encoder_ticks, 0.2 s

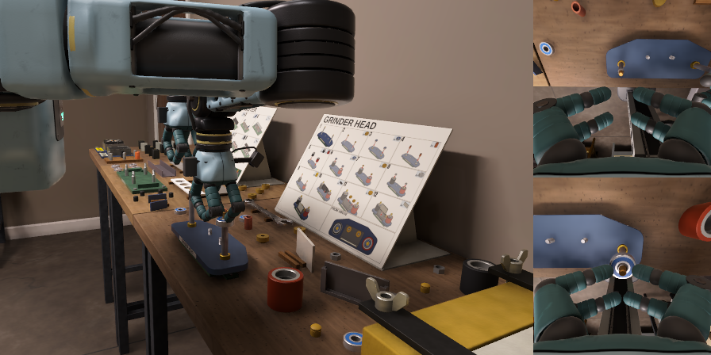R joints 91 22 -99 114 -93 82 2, 355 -13 96, 0 0 -100, 0 -100 0, 19, tips 19 -17 109, 19 19 109, -19 9 105, -19 -9 105. L joints 105 59 -100 132 -83 87 -18, 355 176 167, 0 -1 -100, 1 -100 1, 23, tips 19 20 109, 19 -20 109, -19 -19 108, -19 19 109. Torso joints 735. Base. Camera 110 -666 334, 46 86 -21, 89 -46 3
3081,2302,921,3349,986,2980,2071,19,19,-17,109,19,19,109,-19,9,105,-19,-9,105,3240,2722,912,3550,1107,3035,1849,23,19,20,109,19,-20,109,-19,-19,108,-19,19,109,735,0,0,2048

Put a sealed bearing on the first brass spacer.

3045,2294,884,3333,936,2946,2073,5,19,-12,106,19,11,105,-19,9,105,-19,-9,106,3240,2721,912,3550,1107,3035,1849,23,19,20,109,19,-20,109,-19,-19,109,-19,19,109,735,0,0,2048
